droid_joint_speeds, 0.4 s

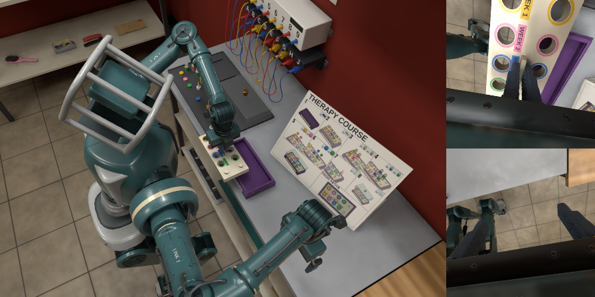R joints 18 118 -8 109 119 -92 13, 321 -453 1048, 0 0 -100, 0 -100 0, 110. L joints 112 14 -106 115 -74 72 6, 329 0 908, 0 0 -100, 100 2 0, 6. Torso joints 319. Base. Camera 20 -622 1937, 25 50 -83, 89 -45 0

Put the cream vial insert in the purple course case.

[0.00, 0.00, 0.00, 0.00, 0.00, 0.00, 0.00, 0.00, -0.08, -0.13, 0.02, -0.32, 0.05, 0.06, -0.18, 1.00, 0.000, 0.000, 0.000, 0.000]
